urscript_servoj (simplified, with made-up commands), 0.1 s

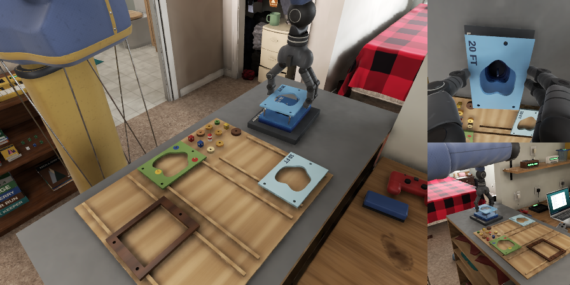R joints 91 5 -103 76 -77 4 173, 821 130 962, 1 0 -100, 98 -20 1, 113, tips 0 -70 177, 15 66 178, -15 66 178. Torso joints 806. Camera 953 -728 1438, -35 69 -63, 91 42 -4
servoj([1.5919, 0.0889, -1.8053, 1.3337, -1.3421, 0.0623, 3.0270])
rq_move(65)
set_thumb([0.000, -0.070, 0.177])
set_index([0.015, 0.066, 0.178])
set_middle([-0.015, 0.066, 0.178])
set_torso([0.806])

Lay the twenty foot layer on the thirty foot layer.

servoj([1.5799, 0.0900, -1.7921, 1.3293, -1.3510, 0.0492, 3.0216])
rq_move(90)
set_thumb([0.000, -0.036, 0.176])
set_index([0.015, 0.039, 0.178])
set_middle([-0.015, 0.039, 0.178])
